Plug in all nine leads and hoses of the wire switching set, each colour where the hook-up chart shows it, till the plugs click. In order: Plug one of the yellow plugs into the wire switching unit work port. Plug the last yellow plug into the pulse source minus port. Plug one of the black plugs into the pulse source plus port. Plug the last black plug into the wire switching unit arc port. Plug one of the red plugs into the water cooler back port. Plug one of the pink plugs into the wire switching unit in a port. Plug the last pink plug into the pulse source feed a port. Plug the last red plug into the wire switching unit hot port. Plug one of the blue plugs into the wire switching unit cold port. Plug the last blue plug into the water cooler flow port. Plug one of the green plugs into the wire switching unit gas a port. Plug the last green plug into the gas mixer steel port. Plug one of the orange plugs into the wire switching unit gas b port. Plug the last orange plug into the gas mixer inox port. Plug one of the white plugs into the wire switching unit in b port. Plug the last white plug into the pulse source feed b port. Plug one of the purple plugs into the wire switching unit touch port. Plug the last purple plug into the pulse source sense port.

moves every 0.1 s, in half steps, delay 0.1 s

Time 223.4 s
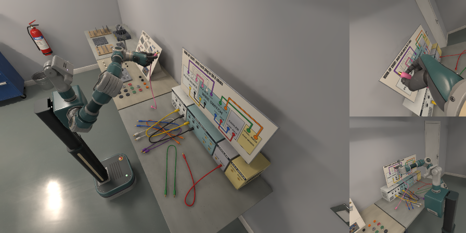C549 R465638493577525559561498421004t519533624i516560625m507545563r490543555l478542551e419624407

R494606464496494518500
R495604462496494518500
R499604461494494517500
R504602461492496516500
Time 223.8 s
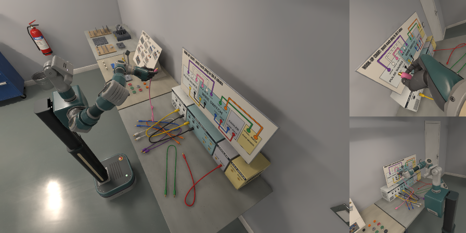C549 R464661485570536562565504424005t517533624i516560625m507545563r490543555l478542551e426630399

R506602460491496518500
R510602461491498518500
R517600461489500517500t501530486i506468483m500501499e525538473
R524600464487500517500t500523491i505475489m500501498r500501499l500500499e521536478
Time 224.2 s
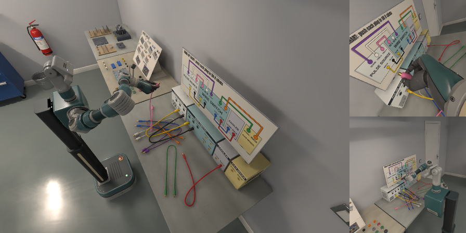C549 R467684477563548561566508425005t517533624i516560625m507545563r490543555l478542551e432639392

R521576474489500511500t499518494i503480492m500501499
R507538486t501517494i503482493
Rt502522492i504478491m500500501
Rt503518494i503482493r500499501l501500501
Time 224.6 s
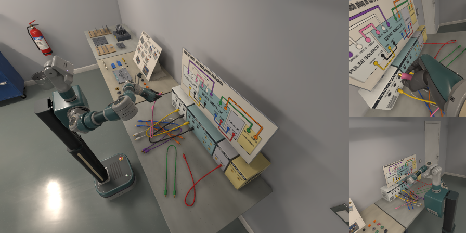C549 R470697472560555558565508425006t515531624i516560625m507546561r490544555l478542550e436645389

R497498503499500502500
hold
hold
R516538487493502506500
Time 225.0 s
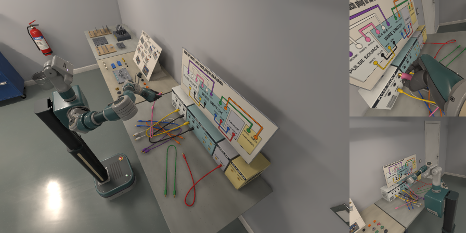C549 R470697472559556558565509425007t515531624i516560625m507546562r490543556l478542551e436645389

R535578475487504512500
R550598469484506513500
R553594473484506513500
R554590475484508513500t503523492i504479491e517538511
